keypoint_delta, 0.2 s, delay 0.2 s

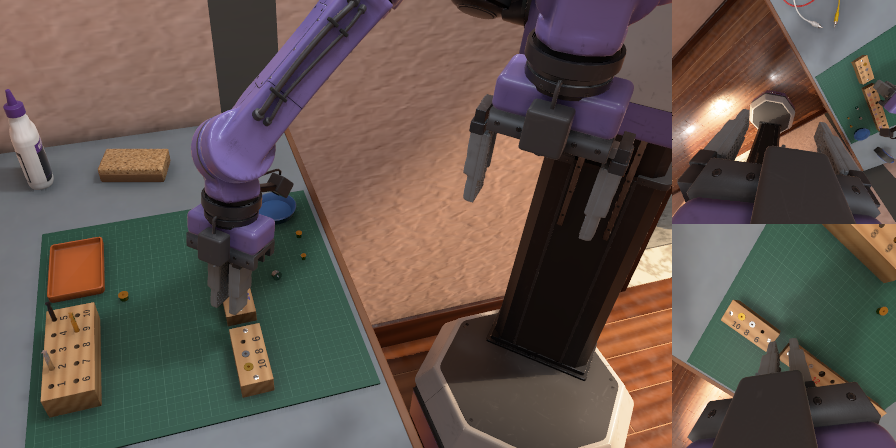R -128 609 538, -9 98 -20, -90 0 44, 17. L 179 357 432, 0 100 0, -88 0 48, 94. Camera 675, 1 67 75, 100 -1 0

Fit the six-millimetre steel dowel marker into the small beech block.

R487520551494501500497501506 L500500500
